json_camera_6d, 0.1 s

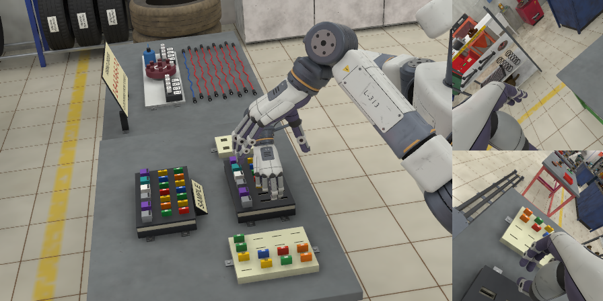R 137 118 1768, 8 87 49, 12 48 -87, 16, tips 15 31 124, 24 62 125, 7 62 125, -10 40 65, -21 38 58. L 84 -2 1129, 8 87 49, 100 -9 -2, 96, tips 15 12 123, 21 -106 124, 4 -106 125, -13 -107 122, -28 -104 102. Base. Camera 1922, -8 -87 -49
{"right": {"position": [0.137, 0.118, 1.768], "rotation": [0.989, -0.129, 0.069, 0.123, 0.477, -0.870], "gripper": 0.016, "thumb": [0.015, 0.031, 0.124], "index": [0.024, 0.062, 0.125], "middle": [0.007, 0.062, 0.125], "ring": [-0.010, 0.040, 0.065], "little": [-0.021, 0.038, 0.058]}, "left": {"position": [0.084, -0.002, 1.129], "rotation": [-0.026, -0.488, 0.872, 0.996, -0.085, -0.018], "gripper": 0.096, "thumb": [0.015, 0.012, 0.123], "index": [0.021, -0.106, 0.124], "middle": [0.004, -0.106, 0.125], "ring": [-0.013, -0.107, 0.122], "little": [-0.028, -0.104, 0.102]}, "base": [0.000, 0.000, 0.000]}

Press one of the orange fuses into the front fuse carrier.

{"right": {"position": [0.158, 0.149, 1.711], "rotation": [0.989, -0.130, 0.073, 0.127, 0.474, -0.871], "gripper": 0.016, "thumb": [0.015, 0.032, 0.124], "index": [0.023, 0.062, 0.125], "middle": [0.007, 0.061, 0.125], "ring": [-0.010, 0.040, 0.066], "little": [-0.020, 0.038, 0.058]}, "left": {"position": [0.084, -0.002, 1.129], "rotation": [-0.026, -0.489, 0.872, 0.996, -0.085, -0.018], "gripper": 0.096, "thumb": [0.015, 0.012, 0.123], "index": [0.021, -0.106, 0.124], "middle": [0.004, -0.106, 0.125], "ring": [-0.013, -0.107, 0.122], "little": [-0.028, -0.104, 0.102]}, "base": [0.000, 0.000, 0.000]}
